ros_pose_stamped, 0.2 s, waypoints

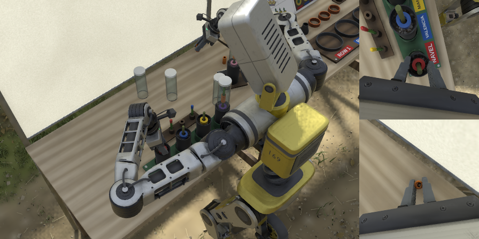R 642 -248 49, 36 44 -82, 78 -63 0, 15. L 262 263 136, -15 -26 -96, -87 50 0, 39. Base. Camera -386 707 1261, 49 -39 -78, -65 -76 -3
right_pose: {position: {x: 0.6422, y: -0.2483, z: 0.0493}, orientation: {x: -0.862, y: -0.410, z: -0.268, w: 0.128}}
right_gripper: {position: 0.0152}
left_pose: {position: {x: 0.2616, y: 0.2634, z: 0.1361}, orientation: {x: 0.494, y: -0.857, z: 0.075, w: 0.129}}
left_gripper: {position: 0.0386}
base: {forward: 0.0000, left: 0.0000, turn_left: 0.000}

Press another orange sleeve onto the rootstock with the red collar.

right_pose: {position: {x: 0.6224, y: -0.2239, z: 0.0791}, orientation: {x: -0.850, y: -0.435, z: -0.264, w: 0.135}}
right_gripper: {position: 0.0000}
left_pose: {position: {x: 0.2617, y: 0.2634, z: 0.1458}, orientation: {x: 0.494, y: -0.856, z: 0.075, w: 0.129}}
base: {forward: -0.0001, left: 0.0000, turn_left: 0.000}
